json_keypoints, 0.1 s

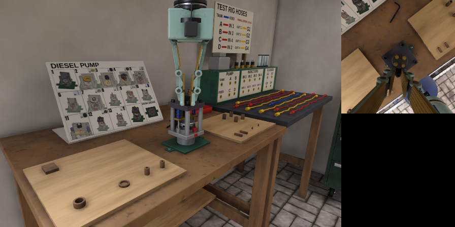R 578 -37 161, 0 0 -100, -69 -73 0, 19. Camera 141 435 283, 71 -65 -26, -68 -74 1
{"arm": {"points": [577.5, -36.7, 281.0, 591.1, -22.9, 161.0, 564.5, -50.9, 160.9]}}

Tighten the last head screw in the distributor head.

{"arm": {"points": [575.7, -26.2, 281.0, 589.2, -12.5, 161.0, 562.6, -40.4, 161.0]}}
